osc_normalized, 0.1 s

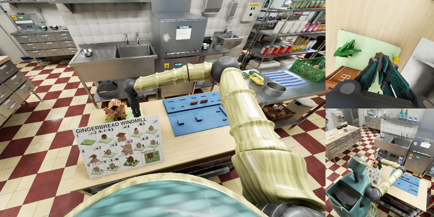R 706 94 953, 0 0 -100, -98 -18 0, 7. Base. Head -8 45. Camera 131 -11 1566, 70 -10 -71, -14 -99 0

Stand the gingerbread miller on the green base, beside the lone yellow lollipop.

[-0.002, 0.000, -0.020, 0.000, 0.000, 0.000, 1.00, 0.000, 0.000, 0.000, 0.000, 0.000]
